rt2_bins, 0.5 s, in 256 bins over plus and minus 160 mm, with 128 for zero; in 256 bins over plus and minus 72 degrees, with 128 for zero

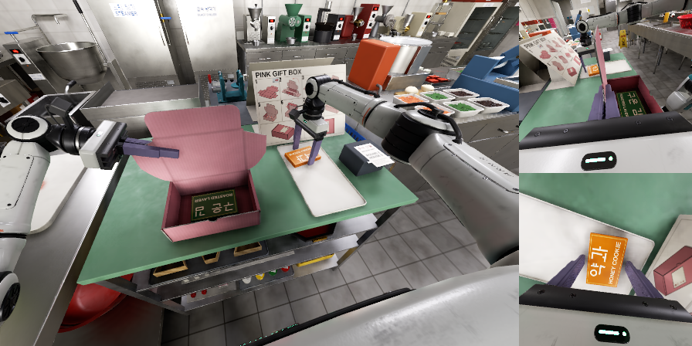R 629 -338 24, 0 0 -100, 99 16 0, 97. L 556 101 183, -5 -94 -34, -100 5 0, 3. Base. Head -15 46. Camera 148 -21 474, 67 -19 -72, -27 -96 0

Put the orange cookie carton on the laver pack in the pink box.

0 128 128 128 128 128 128 113 128 128 128 128 128 128 255 128 128 128 128 128
